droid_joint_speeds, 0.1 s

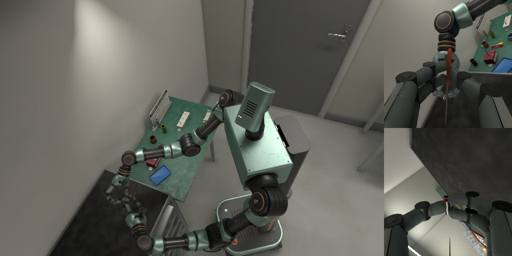R joints 41 -7 61 42 -65 155, 739 -16 312, 51 69 -52, -68 -5 -73, 2, tips 0 -11 130, 12 8 131, -12 9 131. L joints 33 3 85 76 -85 -17, 617 38 428, 22 -95 -22, -71 0 -71, 0, tips 0 10 146, 12 -8 147, -12 -8 146. Torso joints 868. Base. Camera 292 513 1533, -1 -58 -81, -98 18 -12

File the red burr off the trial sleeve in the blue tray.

[0.01, -0.14, -0.07, 0.02, 0.00, 0.13, 1.00, 0.000, 0.000, 0.000, 0.000, 0.000, 0.000, 0.000, 0.000, 0.000, 0.00, 0.00, 0.00, 0.00, 0.00, 0.00, 1.00, 0.000, 0.000, 0.000, 0.000, 0.000, 0.000, 0.000, 0.000, 0.000, 0.000, 0.000, 0.000, 0.00]
